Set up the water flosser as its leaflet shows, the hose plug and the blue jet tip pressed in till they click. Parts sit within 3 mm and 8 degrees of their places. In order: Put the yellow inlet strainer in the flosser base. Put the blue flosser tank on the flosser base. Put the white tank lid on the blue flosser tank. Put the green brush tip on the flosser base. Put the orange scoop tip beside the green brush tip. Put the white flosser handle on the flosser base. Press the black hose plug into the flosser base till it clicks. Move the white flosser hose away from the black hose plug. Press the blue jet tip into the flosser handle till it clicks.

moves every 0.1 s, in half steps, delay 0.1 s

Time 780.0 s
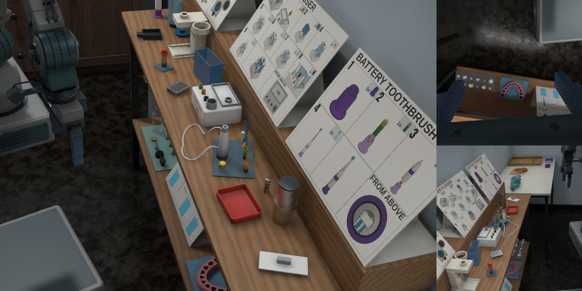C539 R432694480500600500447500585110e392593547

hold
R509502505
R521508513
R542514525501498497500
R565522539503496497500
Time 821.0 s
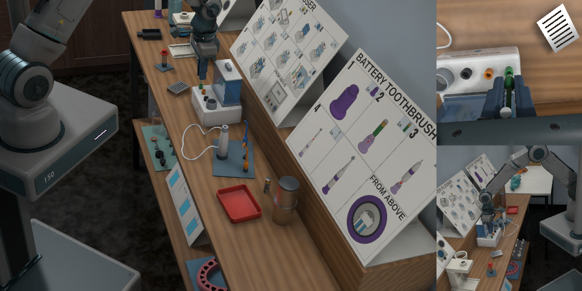C539 R503729614500600500471500596012e443615578

R500508500
R500508500
R502508499
R500510500
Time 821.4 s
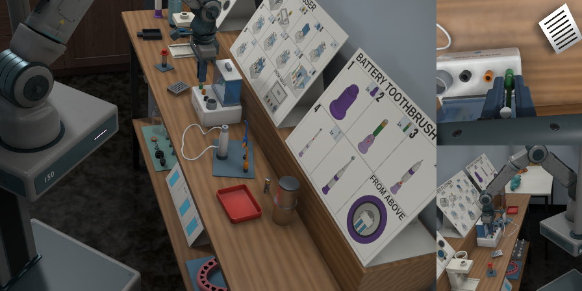C539 R503731614500600499471501596012e444616579

R500512500
R500512500
R499508498
R499504498
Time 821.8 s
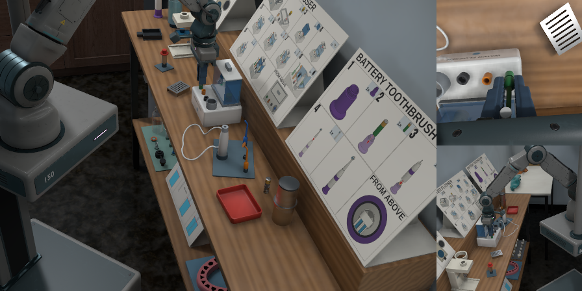C539 R503733614500600499471501596012e445617579

hold
hold
R500500500500500500510
R500500500500500500507
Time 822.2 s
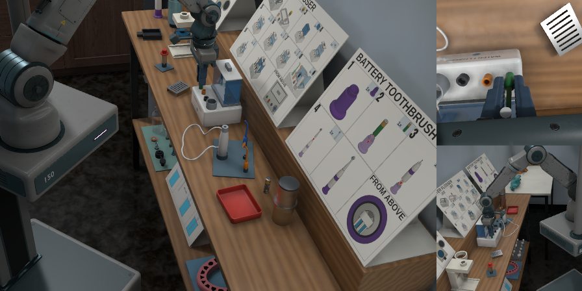C539 R503734614500600499471501596013e445617579

hold
hold
R493496499
R482490495
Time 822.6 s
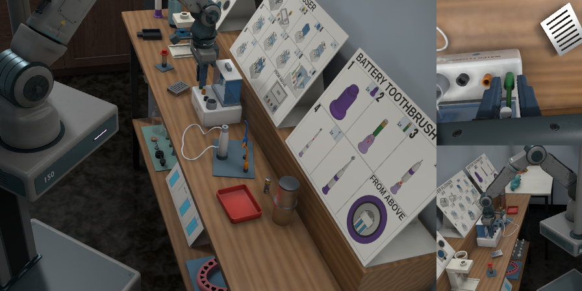C539 R503734614500600499471501596019e445617580

R470482491
R459474485
R455470476502498499500e458462479
R457466466503494497500e456458469
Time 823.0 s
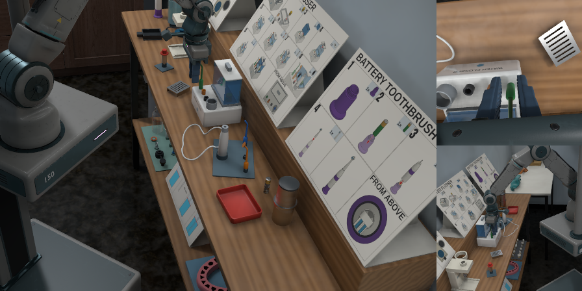C539 R496730612500600499471501596019e440613577

R470466446504492494500
R487466421506488493500
R505472402507484490500
R518478396509480490500
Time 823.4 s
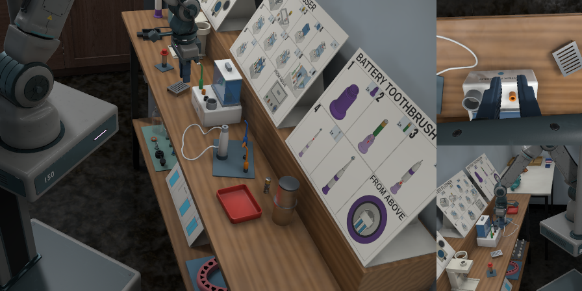C539 R491722598505600503464499593019e432603567

R528486398508478488503
R536492397509478485500
R538500398511476484500
R538504398511474486500
